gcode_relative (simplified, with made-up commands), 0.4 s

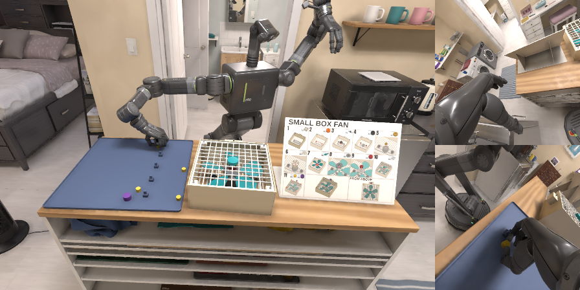R 160 -560 9, 0 0 -100, 24 97 1, 4, tips 18 33 106, 18 61 107, 6 43 69, -10 40 62, -21 40 56. L 262 238 442, 0 0 -100, -100 0 0, 96, tips 15 12 123, 21 -106 124, 4 -106 125, -13 -107 122, -28 -104 102. Base. Camera 1130 -682 640, -76 34 -55, 39 92 3

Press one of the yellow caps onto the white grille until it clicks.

T1 G91 G1 X0.5 Y0.7 Z16.7 A0.0 B0.0 C0.0 S0.0
T2 G91 G1 X0.1 Y-0.3 Z0.0
